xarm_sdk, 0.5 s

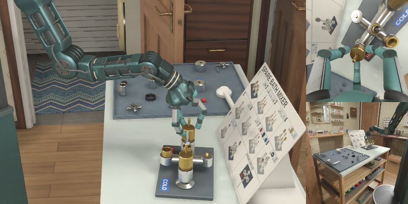R 337 -456 124, 11 -20 -97, -62 75 -22, 45, tips 0 -29 152, 28 16 152, -26 15 151. Base. Camera -716 -1300 956, 64 60 -48, 68 -73 -1
arm.set_servo_cartesian([337.4, -456.4, 123.7, -167.1, -2.1, -141.1])
arm.set_gripper_position(256)
arm.move_thumb(0.0, -29.1, 151.6)
arm.move_index(28.2, 16.3, 151.6)
arm.move_middle(-26.0, 15.0, 151.4)
base.move(0.0, 0.0, 0.0)

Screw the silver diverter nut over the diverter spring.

arm.set_servo_cartesian([355.5, -415.3, 173.3, -169.3, -3.4, -131.9])
arm.set_gripper_position(270)
arm.move_thumb(0.0, -31.5, 152.6)
arm.move_index(27.1, 16.2, 152.8)
arm.move_middle(-27.7, 16.4, 152.4)
